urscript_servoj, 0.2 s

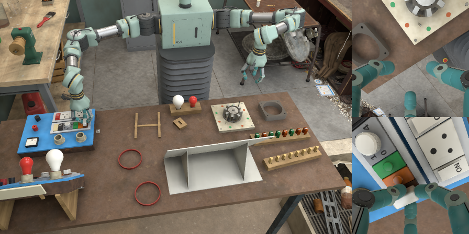R joints 94 75 -100 81 -119 98 36, 455 -568 885, 5 -2 -100, -50 87 -4, 15, tips 0 -15 146, 13 7 145, -14 9 146. L joints 114 60 -102 122 -112 113 -72, 392 291 1005, -1 1 -100, -10 -100 -1, 50, tips 0 33 147, 29 -16 147, -28 -16 146. Torso joints 322. Base. Camera 1438 -265 1903, -67 11 -73, 15 99 1
servoj([1.6370, 1.3137, -1.7400, 1.4187, -2.0805, 1.7028, 0.6345]) # right
rq_move(228) # right
set_thumb([0.000, -0.015, 0.146]) # right
set_index([0.013, 0.007, 0.145]) # right
set_middle([-0.014, 0.009, 0.146]) # right
servoj([1.9969, 1.0472, -1.7764, 2.1309, -1.9479, 1.9717, -1.2504]) # left
rq_move(166) # left
set_thumb([0.000, 0.033, 0.147]) # left
set_index([0.029, -0.016, 0.147]) # left
set_middle([-0.028, -0.016, 0.146]) # left
set_torso([0.322])
set_base([0.000, 0.000, 0.0000])

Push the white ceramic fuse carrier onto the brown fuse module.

servoj([1.6155, 1.3088, -1.7407, 1.4118, -2.0699, 1.6778, 0.6427]) # right
rq_move(255) # right
set_thumb([-0.001, 0.008, 0.133]) # right
set_index([-0.011, -0.007, 0.128]) # right
set_middle([0.013, -0.011, 0.125]) # right
servoj([1.9963, 1.0445, -1.7765, 2.1282, -1.9477, 1.9719, -1.2507]) # left
set_index([0.028, -0.016, 0.147]) # left
set_middle([-0.028, -0.016, 0.147]) # left
set_base([0.000, 0.000, 0.0003])
